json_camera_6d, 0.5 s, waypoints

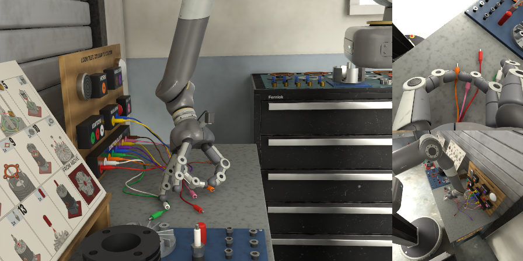R 28 133 1055, 30 87 -40, -84 4 -55, 2, tips 0 -15 159, 30 102 173, 0 10 160, -30 109 169. Base. Camera 411, -3 -97 -24
{"arm": {"position": [0.028, 0.133, 1.055], "rotation": [0.458, -0.499, -0.735, -0.835, 0.041, -0.548], "gripper": 0.002, "thumb": [0.000, -0.015, 0.159], "index": [0.030, 0.102, 0.173], "middle": [0.000, 0.010, 0.160], "ring": [-0.030, 0.109, 0.169]}, "base": [0.000, 0.000, 0.000]}

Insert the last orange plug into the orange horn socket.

{"arm": {"position": [0.028, 0.117, 1.052], "rotation": [0.456, -0.501, -0.735, -0.835, 0.045, -0.548], "gripper": 0.000, "thumb": [0.000, 0.010, 0.140], "index": [0.030, 0.095, 0.176], "middle": [0.000, -0.025, 0.131], "ring": [-0.030, 0.100, 0.174]}, "base": [0.000, 0.000, 0.000]}
